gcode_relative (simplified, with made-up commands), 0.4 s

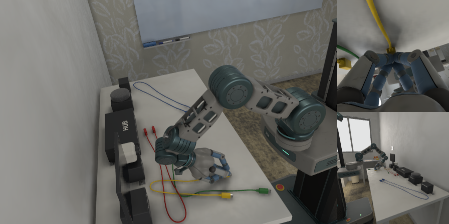R 405 57 31, -74 5 -67, -64 -36 68, 2, tips 0 -9 157, 13 0 159, 0 12 158, -13 0 158. Base. Camera 705 646 778, -18 -80 -57, -94 31 -13

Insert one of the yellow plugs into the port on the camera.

G91 G1 X-0.8 Y-2.8 Z-0.6 A12.3 B-3.9 C-0.6 S0.3
M100 (thumb) 0.0 5.1 -2.4
M100 (index) -6.7 0.0 -3.0
M100 (middle) 0.0 -6.5 -3.3
M100 (ring) 6.7 0.0 -3.0
